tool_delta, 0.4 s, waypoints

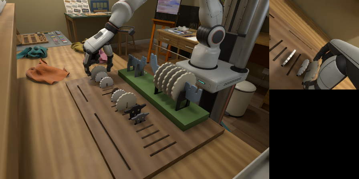R -167 342 732, -5 99 9, -85 0 -53, 52, tips 21 15 177, 21 113 178, 9 62 99, -14 58 89, -30 57 80. Camera 405, 1 52 85, 100 -3 0

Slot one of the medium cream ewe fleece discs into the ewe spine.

R498499460500500500485t501521498i502480498m500500494r500501494l500501496
